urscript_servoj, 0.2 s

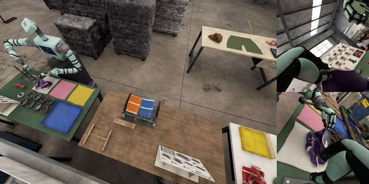R joints 42 86 -40 138 102 -57 13, 348 -195 982, 0 0 -100, 45 89 0, 40, tips 13 13 104, 17 66 105, 3 66 105. L joints 8 23 -34 126 16 -28 19, 417 7 950, 59 -52 -62, -46 41 -79, 0, tips 15 -31 105, 19 -41 105, 7 -42 107. Torso joints 266. Base. Camera 962 1454 2125, -52 -13 -85, -28 96 2
servoj([0.7298, 1.5063, -0.7020, 2.4049, 1.7734, -0.9945, 0.2260]) # right
rq_move(129) # right
set_thumb([0.013, 0.013, 0.104]) # right
set_index([0.017, 0.066, 0.105]) # right
set_middle([0.003, 0.066, 0.105]) # right
servoj([0.1364, 0.3966, -0.5952, 2.1979, 0.2746, -0.4945, 0.3275]) # left
rq_move(255) # left
set_thumb([0.015, -0.031, 0.105]) # left
set_index([0.019, -0.041, 0.105]) # left
set_middle([0.007, -0.042, 0.107]) # left
set_torso([0.266])
set_base([0.000, 0.000, 0.0000])

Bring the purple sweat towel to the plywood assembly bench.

rq_move(128) # right
servoj([0.1906, 0.3838, -0.5795, 2.2399, 0.3359, -0.6410, 0.3794]) # left
set_thumb([0.015, -0.054, 0.096]) # left
set_index([0.016, -0.027, 0.098]) # left
set_middle([0.005, -0.033, 0.102]) # left
